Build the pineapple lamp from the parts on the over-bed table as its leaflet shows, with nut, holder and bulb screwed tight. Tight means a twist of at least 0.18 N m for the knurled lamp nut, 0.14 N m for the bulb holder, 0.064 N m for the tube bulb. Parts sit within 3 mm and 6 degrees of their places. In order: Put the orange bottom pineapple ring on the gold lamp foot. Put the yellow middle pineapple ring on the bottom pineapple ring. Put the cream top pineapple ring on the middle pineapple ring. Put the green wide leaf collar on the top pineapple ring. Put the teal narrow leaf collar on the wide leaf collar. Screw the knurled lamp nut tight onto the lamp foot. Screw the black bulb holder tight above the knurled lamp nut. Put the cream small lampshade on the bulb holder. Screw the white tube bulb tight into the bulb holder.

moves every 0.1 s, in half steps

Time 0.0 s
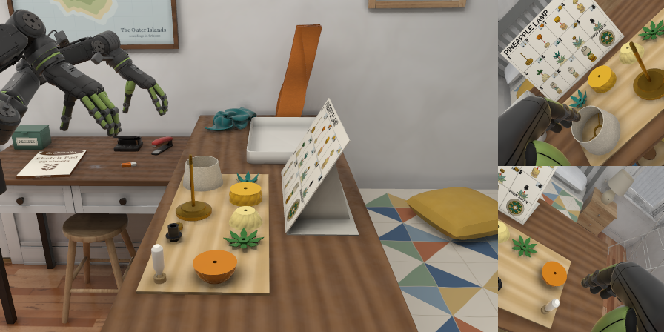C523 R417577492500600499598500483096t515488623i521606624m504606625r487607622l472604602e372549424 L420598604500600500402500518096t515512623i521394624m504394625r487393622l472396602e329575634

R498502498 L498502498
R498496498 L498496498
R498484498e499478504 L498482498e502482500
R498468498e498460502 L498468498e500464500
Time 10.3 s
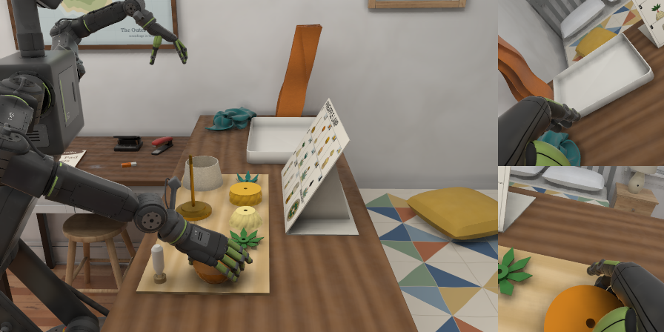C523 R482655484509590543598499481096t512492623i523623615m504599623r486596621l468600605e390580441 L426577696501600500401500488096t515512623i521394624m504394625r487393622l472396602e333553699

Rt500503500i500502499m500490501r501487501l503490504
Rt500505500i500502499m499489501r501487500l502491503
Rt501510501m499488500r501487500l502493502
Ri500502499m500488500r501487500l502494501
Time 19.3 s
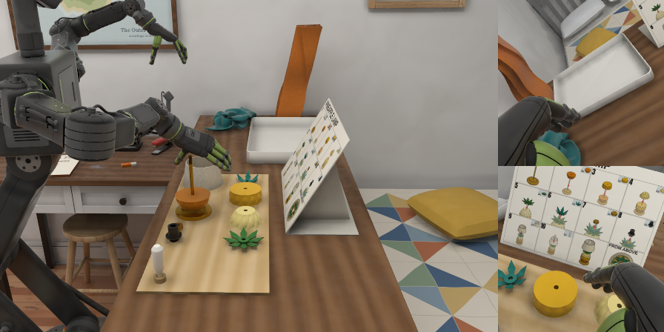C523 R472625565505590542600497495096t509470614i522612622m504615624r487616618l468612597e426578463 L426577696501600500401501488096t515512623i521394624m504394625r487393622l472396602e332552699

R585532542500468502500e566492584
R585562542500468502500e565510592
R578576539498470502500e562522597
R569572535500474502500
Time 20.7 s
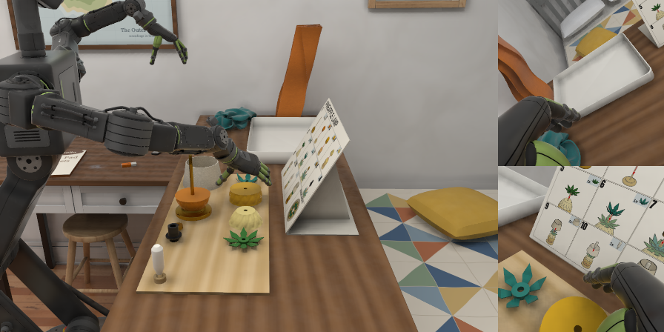C523 R496646579489591541596499528096t510470614i522612622m504615624r487616618l468612597e439583483 L426577696500600500401500488096t515512623i521394624m504394625r487393622l472396602e332552699

R504516497
R504528497i500505496m500501496r501501498
R504536499t502503501i500500499r500499499
R504538497t501502501r500499500l500501499
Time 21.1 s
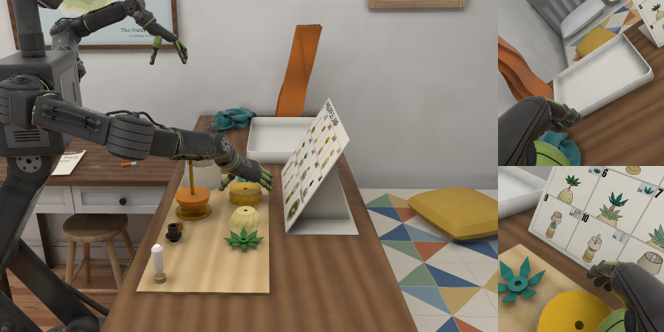C523 R497652579489591541596499528096t515477617i521617618m504616620r488617616l472613596e439586484 L426577696500600500401500488096t515512623i521394624m504394625r487393622l472396602e332552699

R502534498
R502522498
R499514496
hold
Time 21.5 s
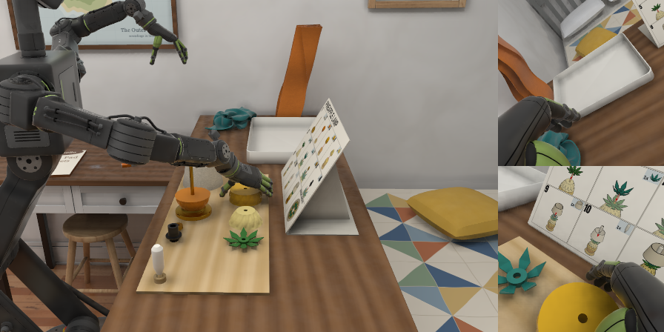C523 R497656579489591541596499528096t515478618i521615618m504616620r488617616l473612597e439588486 L426577696500600500401500488096t515512623i521394624m504394625r487393622l472396602e332552699

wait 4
R500500498
hold
hold
hold
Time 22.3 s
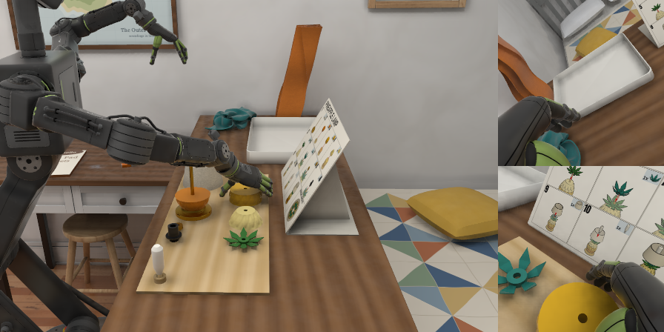C523 R497656579489591541596499528096t515478618i521615618m504616620r488617616l473612597e439588485 L426577696500600500401500488096t515512623i521394624m504394625r487393622l472396602e332552699

R502502498t500509505i500491506m500488506r500488506l500485510
R502502500t500511506
R502502500i500489506m500488505r500488505l500487508
Rt500514503i500487503m500489501r500490501l500495502
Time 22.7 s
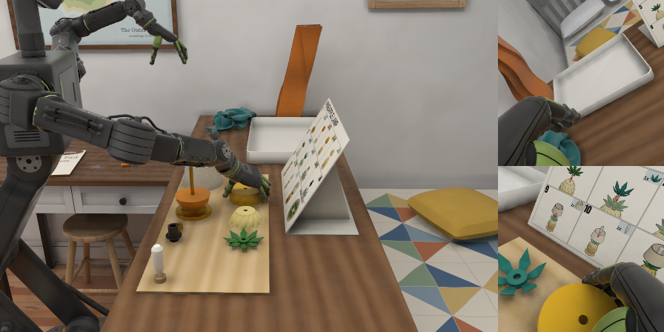C523 R497656579489591541596499528096t515487623i521606624m504604625r488604622l473596607e439589486 L426577696500600500401500488096t515512623i521394624m504394625r487393622l472396602e332552699

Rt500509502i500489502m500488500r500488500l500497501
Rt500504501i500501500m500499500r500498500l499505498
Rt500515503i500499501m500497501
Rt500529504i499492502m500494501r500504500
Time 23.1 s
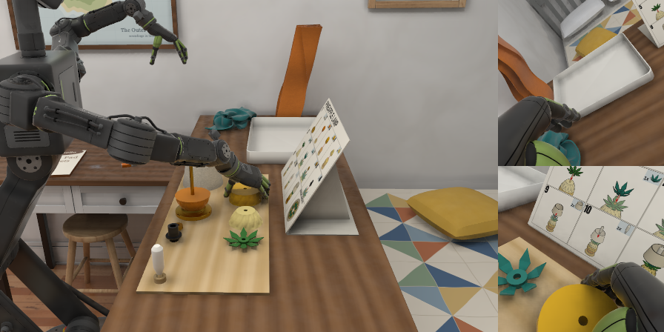C523 R497656579489591541596499528096t515491624i521603625m504603625r488600622l472600605e439588486 L426577696500600500401500488096t515512623i521394624m504394625r487393622l472396602e332552699

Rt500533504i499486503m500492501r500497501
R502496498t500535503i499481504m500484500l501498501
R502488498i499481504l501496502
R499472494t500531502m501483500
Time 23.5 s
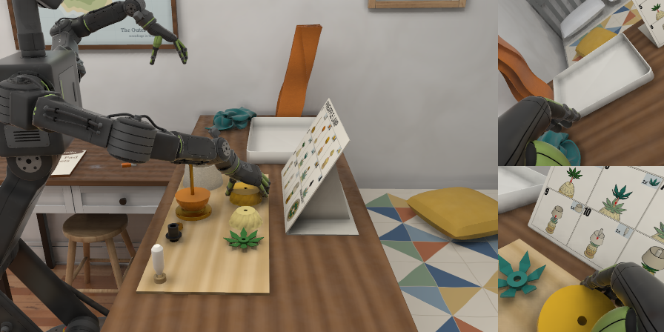C523 R497654579489591541596499528091t515495625i521601626m503602625r487599622l472597606e439588486 L426577696500600500401500488096t515512623i521394624m504394625r487393622l472396602e332552699

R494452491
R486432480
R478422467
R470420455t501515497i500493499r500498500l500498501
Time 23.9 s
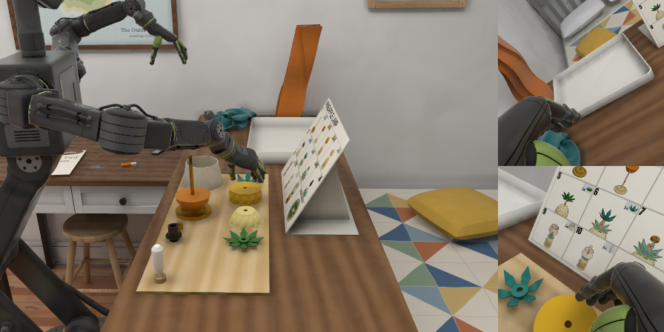C523 R494638574489591541596499527045t516525627i520584629m504586626r487597623l473596607e437581479 L426577696500600500401500488096t515512623i521394624m504394625r487393622l472396602e332552699

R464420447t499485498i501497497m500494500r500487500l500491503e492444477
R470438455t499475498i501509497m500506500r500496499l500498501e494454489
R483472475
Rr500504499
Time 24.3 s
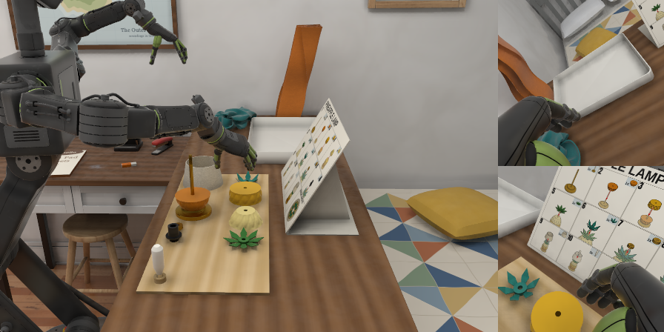C523 R488628567489591541596499527071t515504625i521590626m504591626r487592622l472593608e431573469 L426577696501600500401500488096t515512623i521394624m504394625r487393622l472396602e332552699

Ri500503499
R501500496500500500500t500495500i500504500m500504500r500504500l500503499 L503498495
R502506500t501485498i500510500m500516499r500512500l500510495
R505516507t501480494i500524493m500524494r500521495l500518490
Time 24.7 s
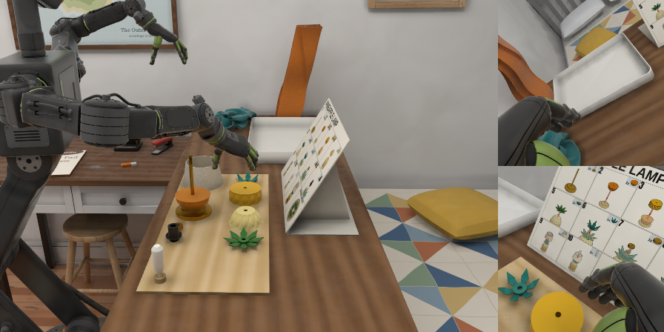C523 R489628568490591541596499527092t515493624i521599626m504601625r487600622l473599605e431573469 L426577696500600500401500488096t515512623i521394624m504394625r487393622l472396602e332552699

R516536520t501483494i500519493r500519494
R526554532t500487494i500512494
R529564540t499494497i500507496r500506497
R528562542500498502500i500507495l499504497 L505498493
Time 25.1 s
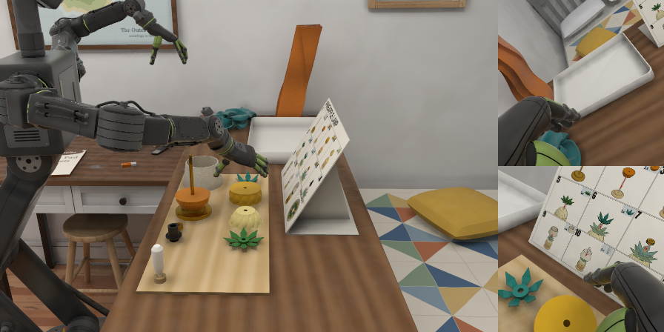C523 R494639576489591541596499527096t515478618i521612621m504616620r487616616l473610598e436579477 L426578696500600500401500488096t515512623i521394624m504394625r487393622l472396602e332552699

R522548531i500507496r500501500
R513530518
R505516505
R502506498l500501499
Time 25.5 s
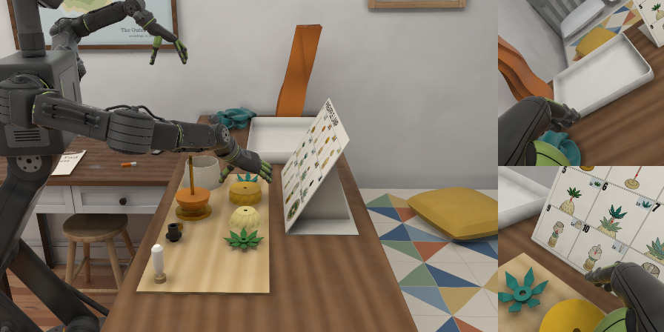C523 R497645580488591541596500528096t515478618i521615620m504616620r487617616l472613596e439583484 L426577696500600500401500488096t515512623i521394624m504394625r487393622l472396602e332552699

hold
hold
R502508498
R502518498
R502532498
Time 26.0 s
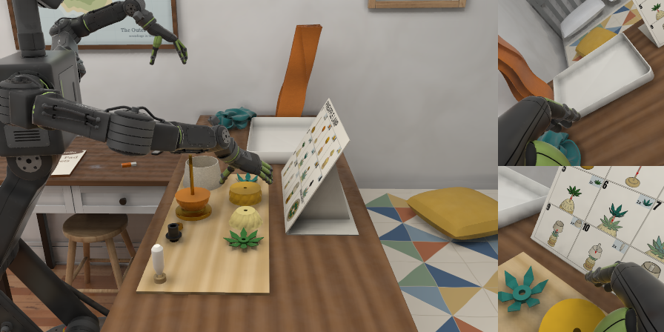C523 R497646580488591541596500528096t515478618i521615620m504616620r487617616l472612597e439584485 L426577696500600500401500488096t515512623i521394624m504394625r487393622l472396602e332552699

R501542496
R499542496
R499538496
R502524498
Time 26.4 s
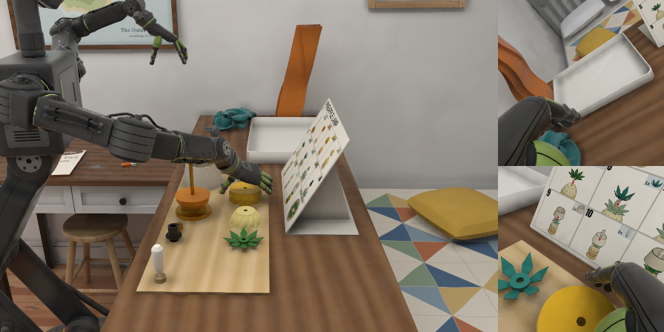C523 R497655580488591541596500528096t515478618i521615620m504616620r487617616l472612597e439588486 L426578696500600500401500488096t515512623i521394624m504394625r487393622l472396602e332552699

R500516498
hold
hold
hold
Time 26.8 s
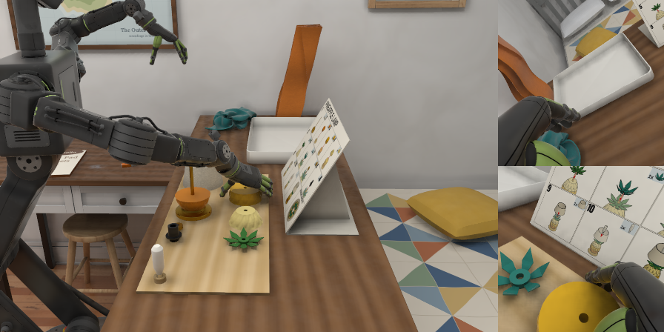C523 R497656580488591541596500528096t515478618i521615620m504616620r487617616l472612597e439589487 L426577696500600500401500488096t515512623i521394624m504394625r487393622l472396602e332552699

R501502496t500510505i500480505m500488506r500488506l500484510
Rt500512506
Rt500513506m500488505r500488505
Rt500512503i500507498m500489501r500490501l500496502
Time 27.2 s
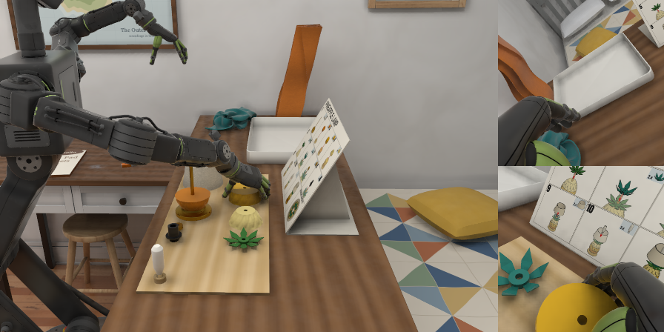C523 R497656580489591541596500528096t514486622i521600624m504604626r487606621l472597606e439589487 L426577696500600500401500488096t515512623i521394624m504394625r487393622l472396602e332552699

Rt501501500m500488500r500487500l500497501
Rt501501500i500499501m500501500r500490500l500499500
Rt500510503i500485503m500497501r500495500
Rt500527505i500478503m500496501r499500500
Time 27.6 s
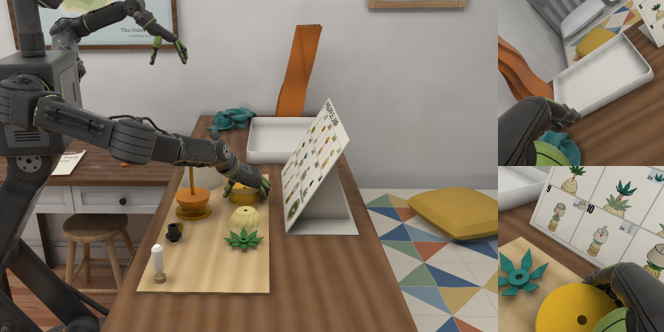C523 R497656580489591541596499528096t515487623i521600625m504602626r488597621l472595607e439589487 L426577696500600500401500488096t515512623i521394624m504394625r487393622l472396602e332552699

Rt501535505i500478502m500492501r500497501
Rm500492500r500493501
Ri499478502m500491500
Rt500530503m500490500
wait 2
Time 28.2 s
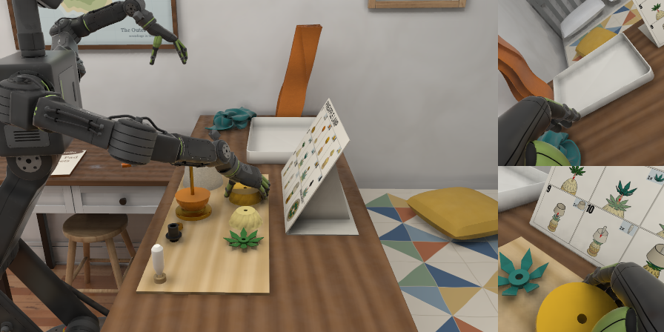C523 R497656580489591541596499528094t516492624i521600625m504602626r487597621l472595606e439589487 L426578696500600500401500488096t515512623i521394624m504394625r487393622l472396602e332552699

R499496496
R499488496
R499466496
R497446492
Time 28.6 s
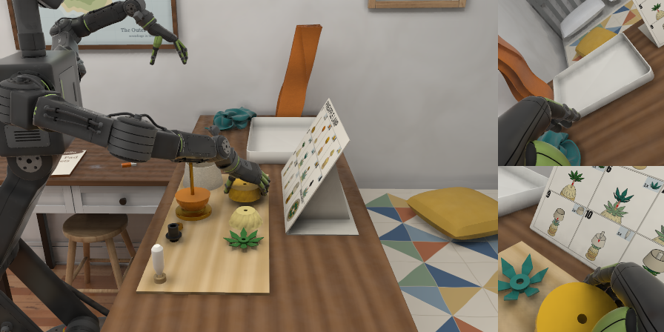C523 R497651580489591541596500528094t516492624i521600625m504602626r487597621l472595606e439587486 L426578696500600500401500488096t515512623i521394624m504394625r487393622l472396602e332552699

R489428482
R480418467e503446491
R470414455e494444479
R464416445e489448473
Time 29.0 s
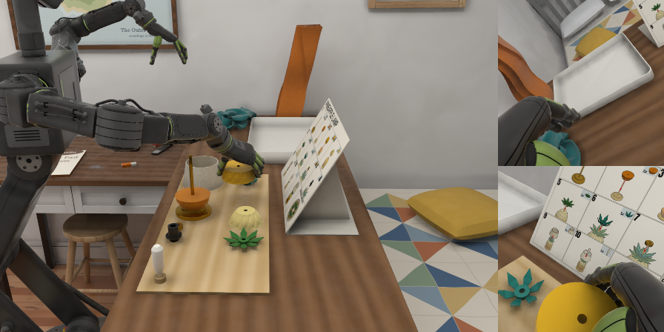C523 R492634573489591541596499528094t516492624i521600625m504602626r487597621l472595606e436578476 L426577696500600500401500488096t515512623i521394624m504394625r487393622l472396602e332552698

R461420440e483452473
R459422438t498529503i499477502r502493501e479454471 Le494506499
R458424436
R458428436
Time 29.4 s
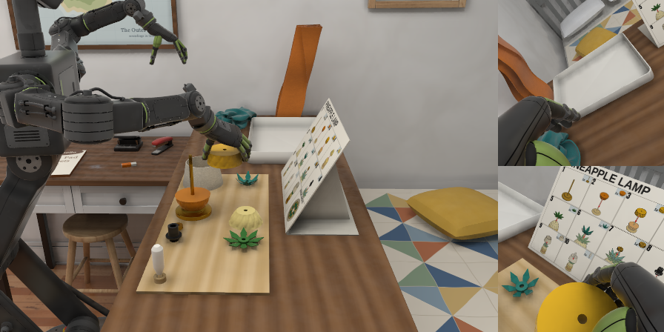C523 R483617560489591541596499528094t515492624i521600625m504602626r487597622l472595606e426570463 L426577696500600500401500488096t515512623i521394624m504394625r487393622l472396602e332551698

R456440433
R455454431r501494501
R455472431
R461490438
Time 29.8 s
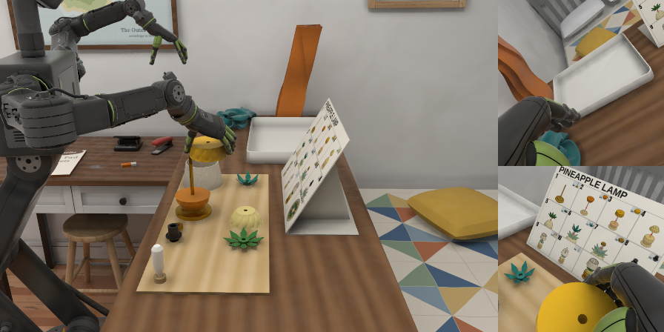C523 R473608547489591541596499528094t514492624i521600625m504602626r487597622l472595606e412568451 L426577696500600500401500488096t515512623i521394624m504394625r487393622l472396602e332551698

R472500454
R485504472
R494504487t501528504m501490501r501495500
hold
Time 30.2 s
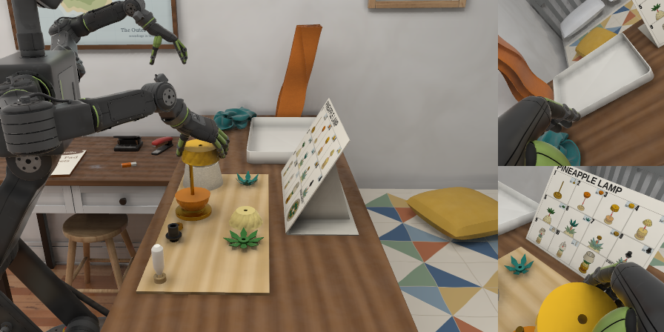C523 R470609542489591541596499528094t514491624i521600625m504602626r487597622l472595606e405569447 L426577696500600500401500488096t515512623i521394624m504394625r487393622l472396602e332551698

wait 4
R499502494
hold
hold
R501500494
hold
hold
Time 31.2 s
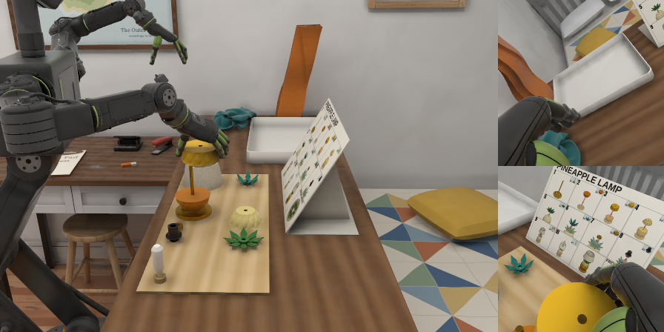C523 R470609542489591541596500528095t514490624i521600625m504602626r487597622l472595606e405569447 L426577696500600500401500488096t515512623i521394624m504394625r487393622l472396602e332551698

R493500505
R487502517t502529504
R476502535498500500500
R468502546e567472547
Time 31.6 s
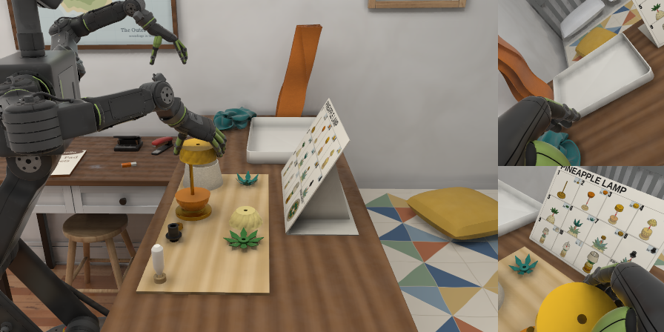C523 R468609545489591541596500528095t515490624i521600625m504602626r488597622l472595606e407569448 L426577696500600500401500488096t515512623i521394624m504394625r487393622l472396602e332551698

R466502551498498498500
R471502542498498498500
R480506526498500500500
R492512510
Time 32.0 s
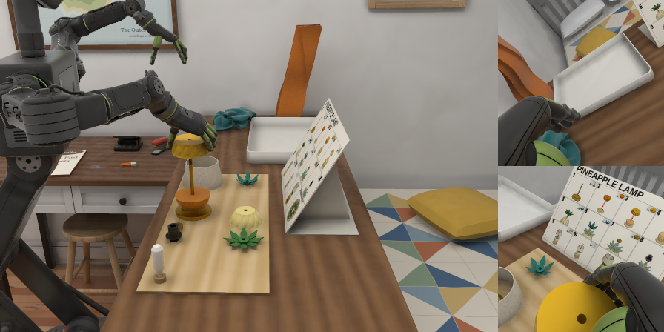C523 R461609556490592538596499528095t516491624i521600625m504602626r488597622l472595606e413566452 L426578696500600500401500488096t515512623i521394624m504394625r487393622l472396602e332551698

R496518501
R499524496
R501532494t499528504i498476502r501494500
R501538494
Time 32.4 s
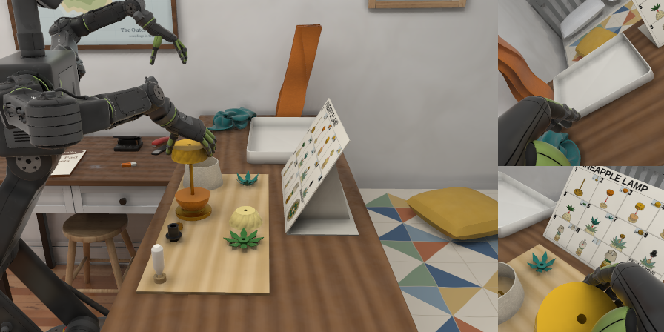C523 R460614557489592538596500528095t516491624i521600625m504602626r488597621l472595606e414568452 L426577696500600500401500488096t515512623i521394624m504394625r487393622l472396602e332551698

R501548496
R501558496
R499566494
R499568494e550516540
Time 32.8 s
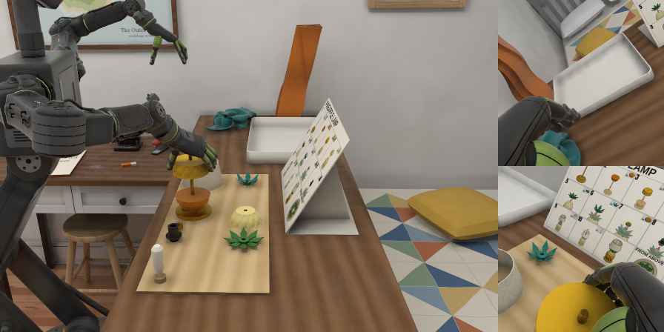C523 R461626557489592539596500528095t516490624i521600625m504601626r488596621l472595606e415573453 L426578696500600500401500488096t515512623i521394624m504394625r487393622l472396602e332551698

R499566496e548518540
R499562496
R499550494
R499536494
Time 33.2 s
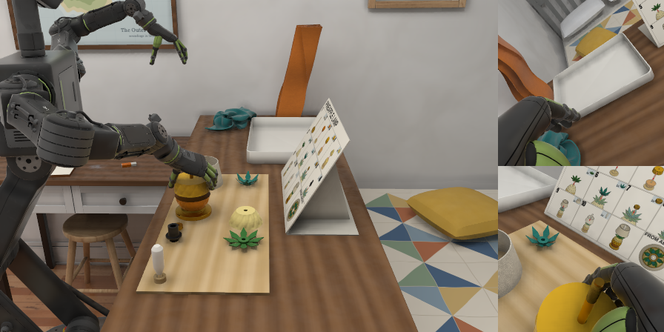C523 R461639557489592539596499528095t515490624i521600625m504601626r488596621l472595606e417578455 L426578696500600500401500488096t515512623i521394624m504394625r487393622l472396602e332551698

R499522496
R499512496
hold
hold
Rt499521504i499482502m500493501r501495501l500499501
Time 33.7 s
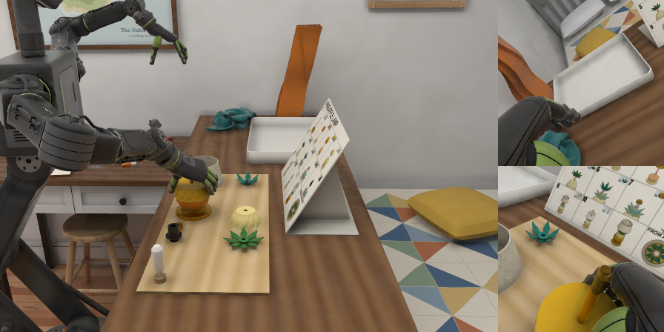C523 R460642557489592539596499528095t515490624i521600625m504601626r488596621l472595606e417580455 L426577696500600500401500488096t515512623i521394624m504394625r487393622l472396602e332551698

Rt500507502i500494501m500498500r500498500l500500501
Rt500499499i500501500m500501500r500501500l500501500
R499500494t500496498i500502500m500503500r500503500l500503499
Rt500496497i500502501m500505499r500504500l500506497
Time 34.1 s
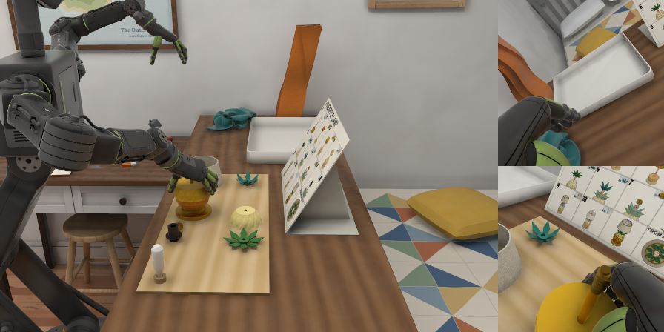C523 R460641557489592539596499528096t515488623i521602624m504603626r487598621l472596607e417579455 L426577696500600500401500488096t515512623i521394624m504394625r487393622l472396602e332551698

R501500496t500490495i500514495m500510496r500517496l500511494
R501502496t500495498i500514494l500516490
Rt501497499i500511494r500511497l499513492
Rt500501500i500501498l500506495
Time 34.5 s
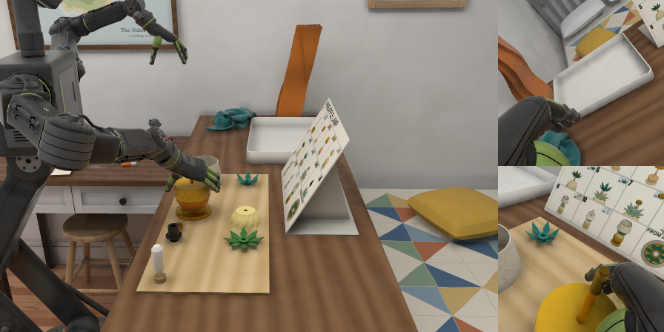C523 R460641557489592539596499528096t515481619i521616619m504613622r487614618l472610598e417579455 L426577696500600500401500488096t515512623i521394624m504394625r487393622l472396602e332551698

Rt501500500i500497501l500501499
R499502496
R499494496t499499500
R501482496
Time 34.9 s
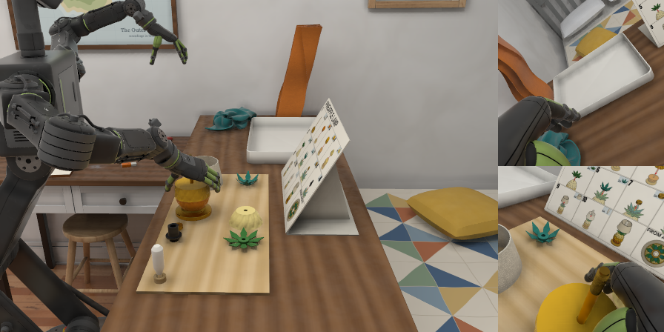C523 R460641557489592539596499528096t516481619i521613620m504613622r487614618l472612597e417579455 L426577696500600500401500488096t515512623i521394624m504394625r487393622l472396602e332551698

R505462493498500500500
R510448490496498501500
R525446483492498499500
R543458476486498500500
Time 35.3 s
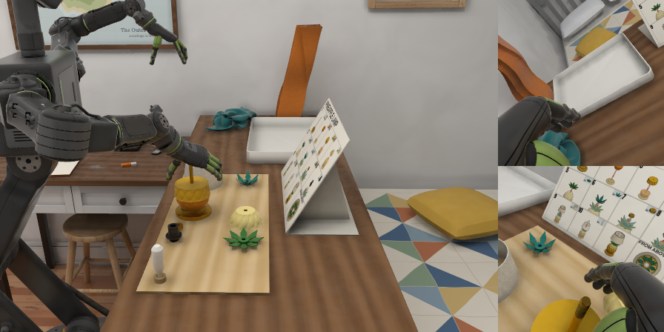C523 R463631556490593536596500528096t515480619i521613620m504613622r487614618l472611597e416574454 L426577696500600500401500488096t515512623i521394624m504394625r487393622l472396602e332551698

R550482475484498501500
R550506475484496499500
R548518473486496498500e551480550
R545516476487498498500
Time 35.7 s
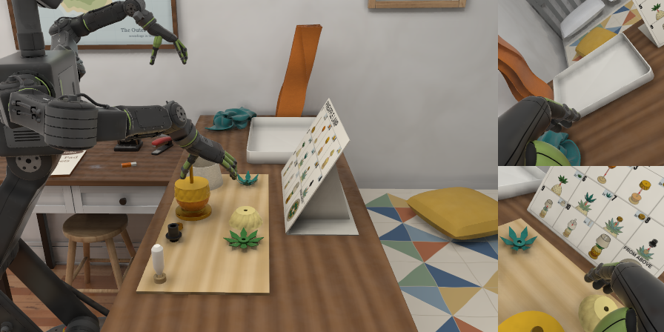C523 R474630550489596524595503530096t515480619i521613620m504613622r487614618l472611597e420570457 L426578696500600500401500488096t515512623i521394624m504394625r487393622l472396602e332551698

R528508485492500499500
R509504492
hold
hold
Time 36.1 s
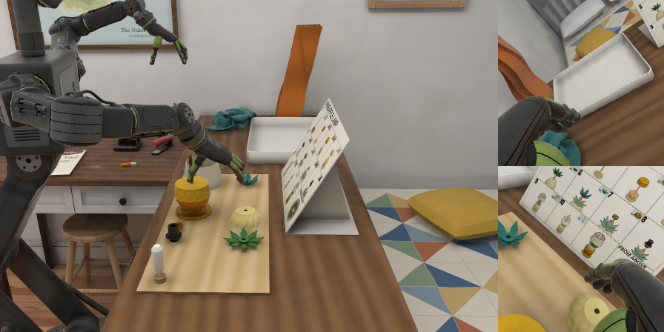C523 R477631549490597521595504530096t515480619i521613620m504613622r487614618l472611597e421569459 L426578696500600500401500488096t515512623i521394624m504394625r487393622l472396602e332551698

hold
Rt500502501i501498501m501499500r500492502l500498502
Rt500504502i502495503m502497501r500459499l501480509
Rt500507504i502494504m502495503r502431475l505445504
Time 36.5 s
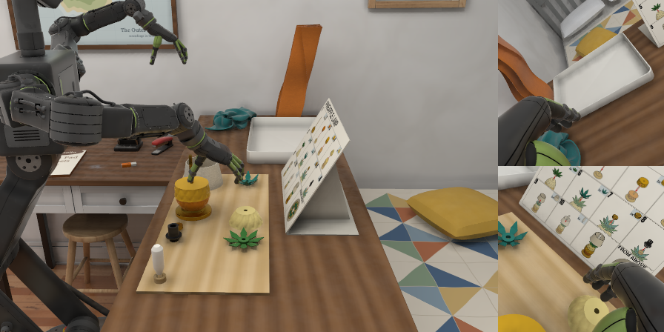C523 R477631549490597521595504530096t515483621i522610622m505612622r487589620l473600604e421569459 L426577696500600500401500488096t515512623i521394624m504394625r487393622l472396602e332551698

Rt500507503i502494503m502494503r502439454l507431476
Rt500504502i501496502r503467451l506449457
Rl502481462
Rl501499480
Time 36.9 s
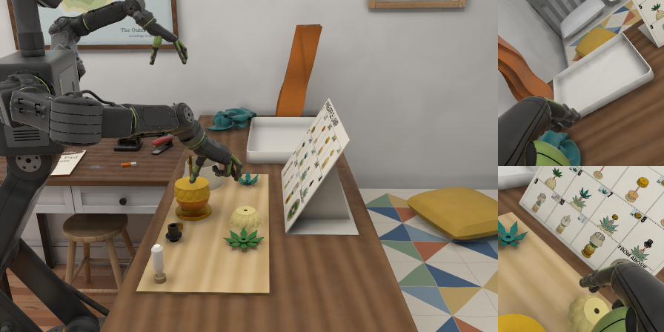C523 R477631549490597521595504530096t515488623i524605625m506607625r490540568l478539565e421569459 L426577696500600500401500488096t515512623i521394624m504394625r487393622l472396602e332551698

Rr500500497
R507504493498498500500t500504501i500498501m500498501r500500498l501500496
R516508489494498499500t500513503i500493502m500493501r500500497l500500497
R535518482489498498500t500505502i500497501m500497501r500500499l500500498
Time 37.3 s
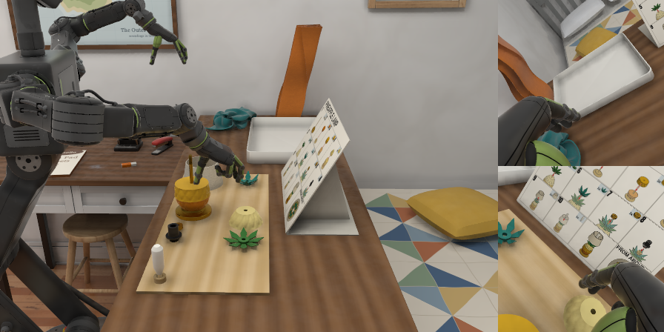C523 R480632547491598518595504530092t515495625i524601626m506603626r490540565l479539560e422569459 L426577696500600500401500488096t515512623i521394624m504394625r487393622l472396602e332551698

R556530472484498499500t500499500i500501500m500499500
R569542466480498500500i500503499m500501499r500500501
R573548463477496498500
R560542469479496498500
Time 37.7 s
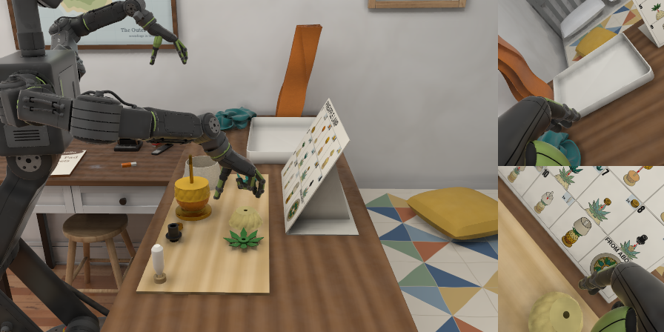C523 R495640540491600502595508531095t515491624i524601626m506603625r490540566l479539559e428571466 L426578696500600500401500488096t515512623i521394624m504394625r487393622l472396602e332551698

R539528479487498496500
R520518488493500497500i500502499
R507508493
R501502496
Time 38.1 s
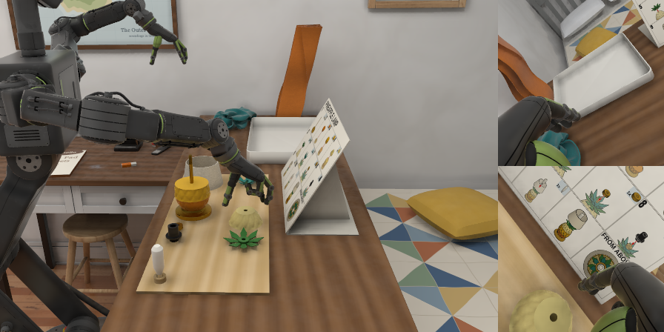C523 R499643538493600498595508531094t515491624i523599626m506603625r490540566l479539559e431572469 L426577696500600500401500488096t515512623i521394624m504394625r487393622l472396602e332551698

hold
hold
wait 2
R500502500
hold
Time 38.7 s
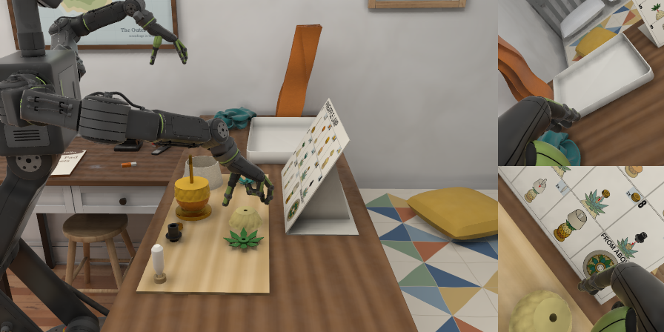C523 R499643538493600498595508531094t515491624i523598627m506603625r490540566l479539559e431572469 L426577696500600500401500488096t515512623i521394624m504394625r487393622l472396602e332551698

hold
hold
R500502498500504500500
R500502502500512500500
R501502508500522500500
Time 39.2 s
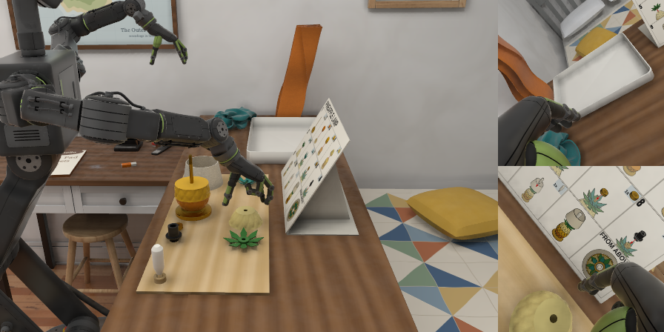C523 R499643539493600498596508527094t515491624i523598627m506603625r490540566l479539559e432572470 L426577696500600500401500488096t515512623i521394624m504394625r487393622l472396602e332551698

R500502512500530502500
R498502513500534502500
R500502510500532500500
R499502508500524500500
